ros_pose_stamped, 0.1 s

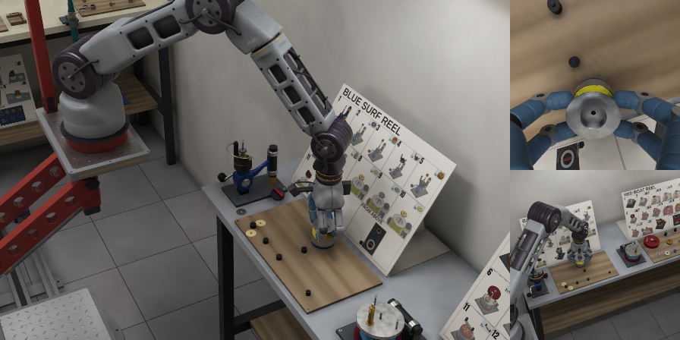R 631 -497 41, 0 0 -100, 33 94 0, 40, tips 19 -30 131, 18 26 130, -18 26 130, -18 -29 131. Base. Camera -119 -1538 1105, 39 72 -58, 88 -47 1
pose: {position: {x: 0.6313, y: -0.4967, z: 0.0409}, orientation: {x: -0.170, y: -0.986, z: -0.001, w: 0.001}}
gripper: {position: 0.0398}
thumb: {thumb_x: 0.0186, thumb_y: -0.0298, thumb_z: 0.1308}
index: {index_x: 0.0184, index_y: 0.0260, index_z: 0.1302}
middle: {middle_x: -0.0184, middle_y: 0.0257, middle_z: 0.1304}
ring: {ring_x: -0.0184, ring_y: -0.0288, ring_z: 0.1305}
base: {forward: 0.0000, left: 0.0000, turn_left: 0.000}

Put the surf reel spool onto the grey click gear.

pose: {position: {x: 0.6304, y: -0.4951, z: 0.0465}, orientation: {x: -0.167, y: -0.986, z: -0.002, w: 0.003}}
gripper: {position: 0.0252}
thumb: {thumb_x: 0.0185, thumb_y: -0.0230, thumb_z: 0.1280}
index: {index_x: 0.0184, index_y: 0.0135, index_z: 0.1254}
middle: {middle_x: -0.0184, middle_y: 0.0138, middle_z: 0.1253}
ring: {ring_x: -0.0184, ring_y: -0.0146, ring_z: 0.1255}
